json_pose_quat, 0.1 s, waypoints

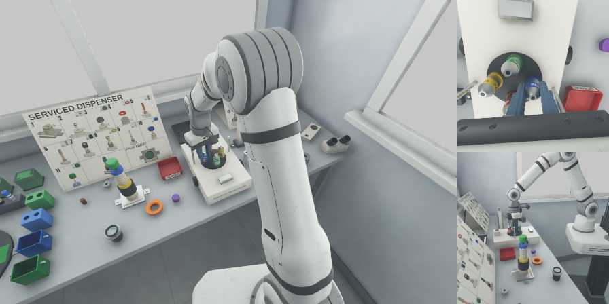R 548 170 950, -1 0 -100, -50 86 0, 22. Base. Camera 3 141 1525, 69 -8 -72, -11 -99 0
{"arm": {"position": [0.548, 0.170, 0.950], "rotation": [0.005, 0.260, -0.965, 0.001], "gripper": 0.022}, "base": [0.000, 0.000, 0.000]}

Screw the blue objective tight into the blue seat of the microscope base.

{"arm": {"position": [0.548, 0.170, 0.951], "rotation": [0.004, 0.259, -0.966, 0.001], "gripper": 0.034}}
